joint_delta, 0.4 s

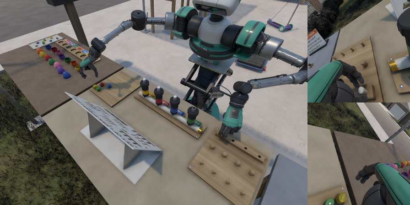R joints 113 49 -111 59 -111 64 -116, 691 -473 106, 0 -1 -100, 69 -72 1, 59, tips 15 10 125, 24 84 126, 7 84 125, -10 40 66, -22 39 59. L joints 78 86 -76 128 48 -68 72, 480 331 48, 0 -1 -100, -94 -34 1, 23, tips 15 -28 124, 24 -66 125, 6 -66 126, -9 -40 66, -22 -39 59. Torso joints 180. Base. Camera 991 375 699, -48 -48 -73, -67 74 -3

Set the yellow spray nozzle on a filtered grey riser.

R500500500500500500500501t500500500i500500500l500500500 L498496499496498497504488t500495500i500508500m500508500r500500500l500500500 B500500500
